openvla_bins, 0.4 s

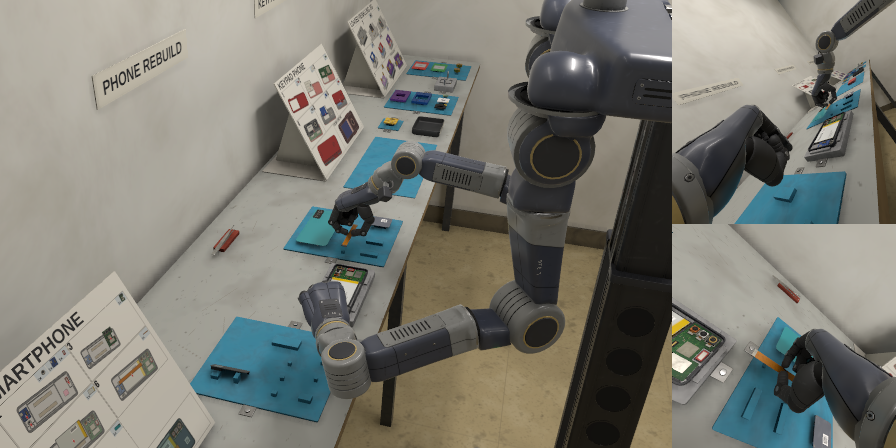R 30 27 1589, -6 86 51, -96 -18 19, 0, tips 17 35 106, 19 55 108, 7 43 71, -10 40 63, -21 40 57. L -18 154 1258, -17 24 96, 12 97 -22, 0, tips 21 -44 80, 17 -46 124, 6 -44 74, -10 -40 66, -23 -39 60. Base. Camera 849, 2 -87 -49

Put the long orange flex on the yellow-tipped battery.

121 166 52 127 130 128 0 128 128 128 128 128 128 128 128 128 128 128 128 128 128 128 128 128 128 128 128 128 0 128 128 128 128 128 128 128 128 128 128 128 128 128 128 128 128 128 128
